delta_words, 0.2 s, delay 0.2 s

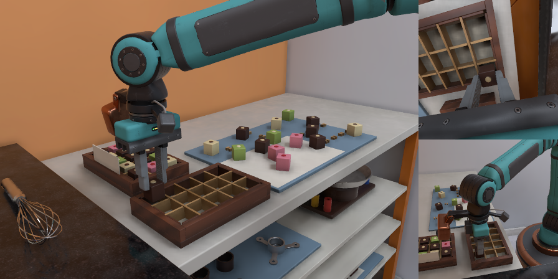R -113 296 611, 0 100 0, -73 0 -68, 29. Camera 371, -1 34 94, 100 3 0

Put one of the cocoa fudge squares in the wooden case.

R down 26 tipaway 0 close 2
